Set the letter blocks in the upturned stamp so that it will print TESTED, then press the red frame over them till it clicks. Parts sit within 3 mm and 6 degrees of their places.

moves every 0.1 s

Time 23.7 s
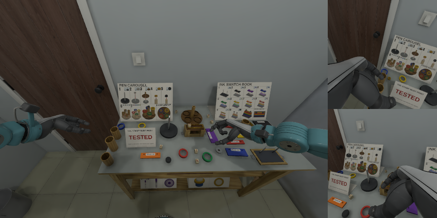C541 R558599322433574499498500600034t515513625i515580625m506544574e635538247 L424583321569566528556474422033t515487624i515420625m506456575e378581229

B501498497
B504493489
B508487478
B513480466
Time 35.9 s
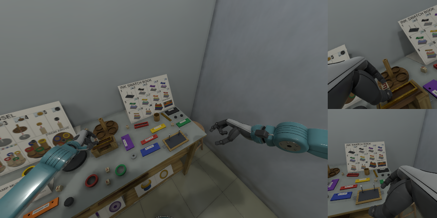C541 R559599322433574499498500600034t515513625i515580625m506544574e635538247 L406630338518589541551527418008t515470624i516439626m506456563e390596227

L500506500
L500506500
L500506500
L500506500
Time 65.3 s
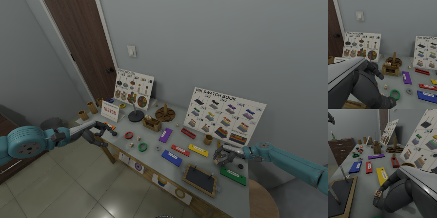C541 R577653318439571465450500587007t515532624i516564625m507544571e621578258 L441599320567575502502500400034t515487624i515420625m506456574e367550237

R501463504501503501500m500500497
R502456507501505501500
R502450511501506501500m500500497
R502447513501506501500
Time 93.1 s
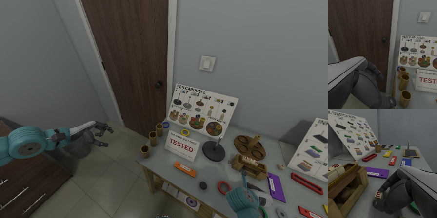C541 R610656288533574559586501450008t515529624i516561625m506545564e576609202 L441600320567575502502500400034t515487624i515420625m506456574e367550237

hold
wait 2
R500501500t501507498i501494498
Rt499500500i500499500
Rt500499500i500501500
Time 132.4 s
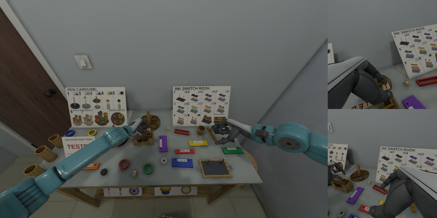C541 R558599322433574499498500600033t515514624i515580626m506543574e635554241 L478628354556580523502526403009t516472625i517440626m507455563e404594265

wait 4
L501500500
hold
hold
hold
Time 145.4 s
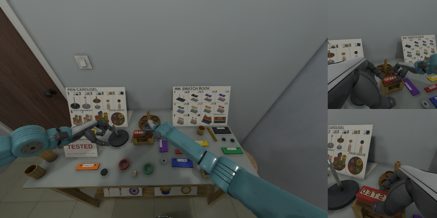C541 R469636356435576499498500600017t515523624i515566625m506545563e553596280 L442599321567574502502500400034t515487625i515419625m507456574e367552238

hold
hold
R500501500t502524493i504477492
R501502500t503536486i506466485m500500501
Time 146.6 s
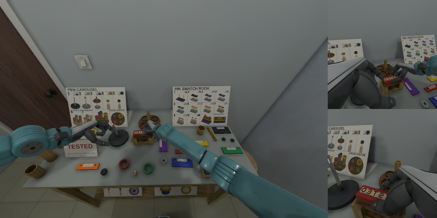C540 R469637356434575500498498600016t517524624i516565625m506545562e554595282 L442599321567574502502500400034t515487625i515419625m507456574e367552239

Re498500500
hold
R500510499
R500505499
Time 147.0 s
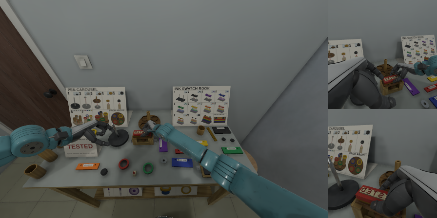C540 R469637356434575499498499600016t517524624i516565625m506545562e554595282 L442599321567574502502500400034t515487625i515419625m507456574e367552239

R500501500
R500497499
R500495500
R500494500
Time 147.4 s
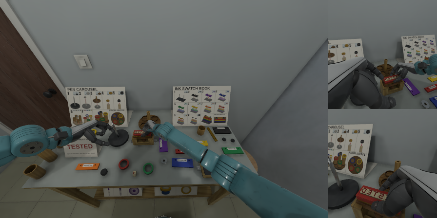C541 R469636355435576499498500600016t515524624i515565625m506545562e555595282 L442599320567574502502500400034t515487625i515419625m507456574e367552238

R500494500
hold
hold
hold
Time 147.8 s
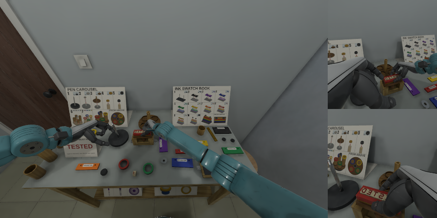C541 R469635355435576499498500600016t515524624i515565625m506545562e555595282 L442599320567574502502500400034t515487625i515419625m507456574e367552238

R500503500t503521494i503479493
R500506500t501500500i500499500
R500506500t500499500i500501500
Rt500499500i501501500
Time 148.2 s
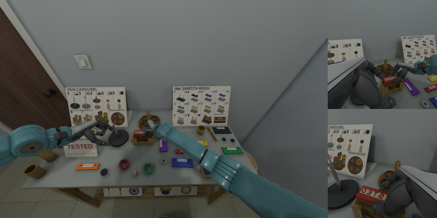C541 R469636356435576499498499600020t515521624i515568626m506545562e555595282 L442599321567574502502500400034t515487625i515419625m507456574e367552238

Rt500499500i501501500
R500500500t500498500i500502500
Rt500493500i500508500m500499504
Rt500489500i500514500m500499506
Rt500487500i500517500m500501507
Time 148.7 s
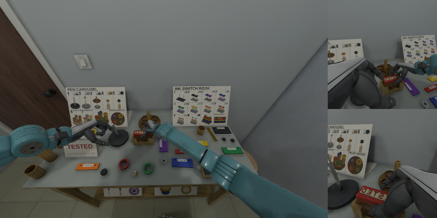C541 R469636356435576499498500600033t515513625i515579626m506544567e555595282 L442599320567574502502500400034t515487625i515419625m507456574e367552238

Rt500489500i500514500m500500506
Rm500500505
Rm500499504
R500499499
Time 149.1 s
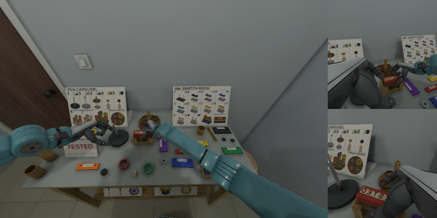C541 R469636355435576499498500600047t515504625i515589626m506543573e555595282 L442599320567574502502500400034t515487625i515419625m507456574e367552238

R500497499
R500492500
R500483500
R504473498
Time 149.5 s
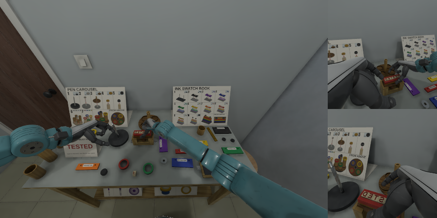C541 R469631355435576499498500600047t515504625i515589626m506543574e556594282 L442599320567574502502500400034t515487625i515419625m507456574e367552238

R513468491e522500502
R522467482e532503498
R531470474e539506492
R536474470e542506487
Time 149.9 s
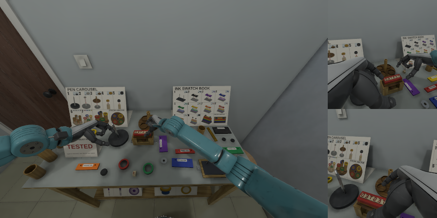C541 R480618347435576500499499600047t515504625i515590626m506543574e568596281 L442599320567574502502500400034t515487625i515419625m507456574e367551238

R539477468e543504485
R538478469e542501485
R535480471
R531482474
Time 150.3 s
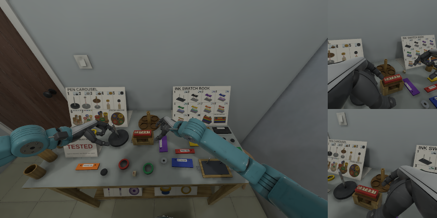C541 R495608334435576500499499600047t515504625i515590626m506543574e585597274 L442599320567574502502500400034t515487625i515419625m507456574e367552238

R525486479
R517490486
R508496493
hold
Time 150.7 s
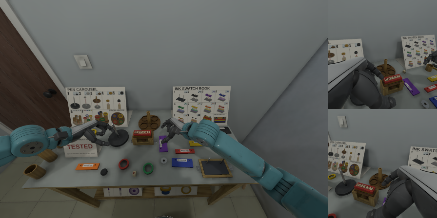C541 R501605329435576500499499600047t515504625i515590626m506543574e592596271 L442599321567574502502500400034t515487625i515419625m507456574e367552238

R500500500
hold
hold
hold
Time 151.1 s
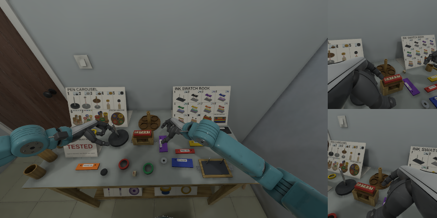C541 R501605329435576499498499600047t515504625i515590626m506543574e593596271 L442599320567574502502500400034t515487625i515419625m507456574e367552238

hold
hold
hold
hold
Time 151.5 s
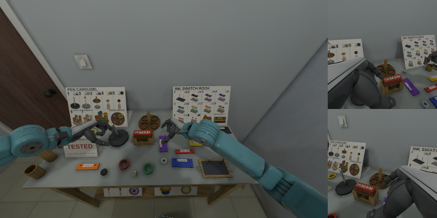C541 R501605329435576499498499600047t515504625i515590626m506543574e593596271 L442599320567574502502500400034t515487625i515419625m507456574e367552238

done
